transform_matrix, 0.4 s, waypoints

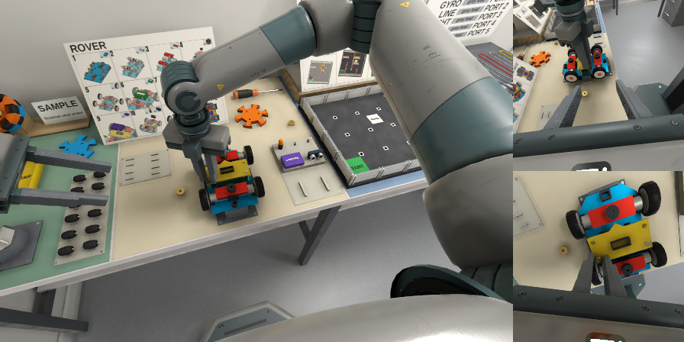R 502 1 86, 0 0 -100, -46 -89 0, 19. L 463 201 196, 0 -82 -57, -100 0 0, 70. Base. Camera 126 -18 588, 57 -17 -80, -27 -96 0
right matrix: 0.887 -0.461 -0.002 0.502 -0.461 -0.887 -0.002 0.001 -0.001 0.003 -1.000 0.086; gripper: 0.019
left matrix: -0.002 -1.000 -0.003 0.463 -0.572 0.004 -0.820 0.201 0.820 0.000 -0.572 0.196; gripper: 0.070
base: 0.000 0.000 0.000

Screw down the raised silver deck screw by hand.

right matrix: 0.835 0.551 -0.004 0.503 0.551 -0.835 0.001 0.001 -0.003 -0.003 -1.000 0.085
left matrix: -0.002 -1.000 -0.003 0.463 -0.570 0.004 -0.821 0.200 0.821 0.000 -0.570 0.196
